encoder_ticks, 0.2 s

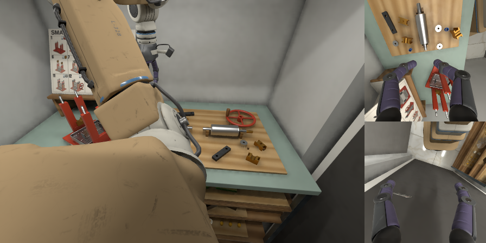R joints 161 17 -127 96 -77 61 64, 347 -216 298, 0 0 -100, 0 100 0, 126, tips 0 -74 146, 0 74 147. L joints 33 147 -55 89 -81 46 120, 30 657 234, 0 2 -100, -38 -93 -1, 36, tips 0 26 146, 0 -26 146. Torso joints 394. Base. Head 80 36. Camera 45 88 479, 14 79 -59, 99 -17 0
3875,2238,605,3138,1175,2747,2781,126,0,-74,146,0,74,147,2425,3722,1424,3066,1121,2571,3416,36,0,26,146,0,-26,146,394,0,0,2048,2960,2460

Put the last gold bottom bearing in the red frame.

3875,2238,605,3138,1175,2746,2782,126,0,-74,146,0,74,147,2430,3718,1480,3141,1134,2561,3336,36,0,26,146,0,-26,146,395,0,0,2048,2960,2460
